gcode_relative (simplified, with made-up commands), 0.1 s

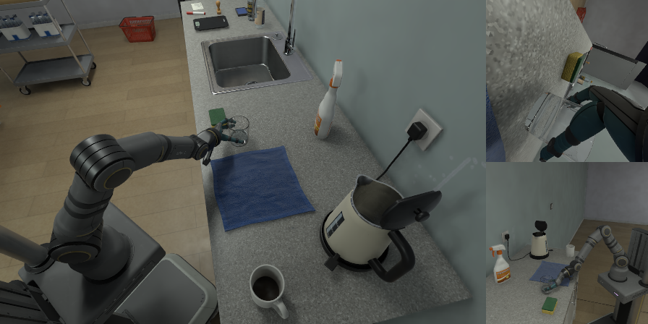R 629 -46 48, 74 -50 -45, 57 82 2, 81, tips 13 -10 103, 17 86 105, 3 89 105. Camera 131 -477 700, 48 39 -78, 60 -80 -4

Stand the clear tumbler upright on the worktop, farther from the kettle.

G4 P0
